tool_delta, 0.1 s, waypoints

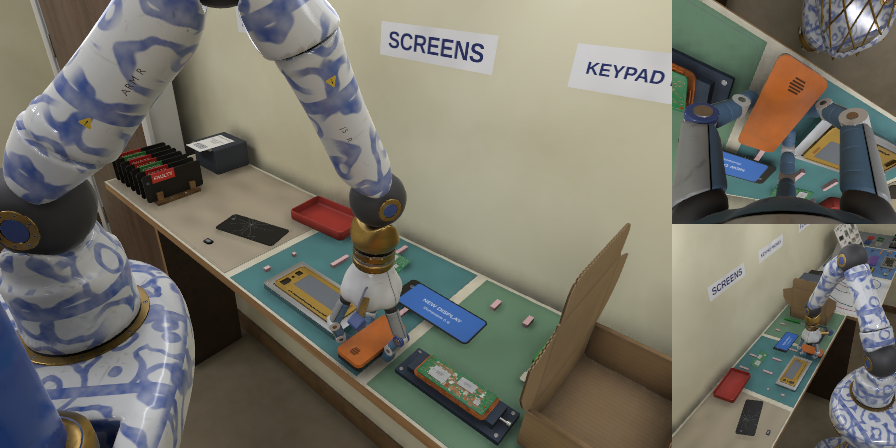R 45 523 519, -2 100 0, -69 -2 72, 49, tips 0 -41 147, 21 19 145, -21 19 144. Base. Camera 1360, -1 51 86, 100 1 0

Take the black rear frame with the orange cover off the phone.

R500500503500500500497t500501500i499500500m501500500 B500500500
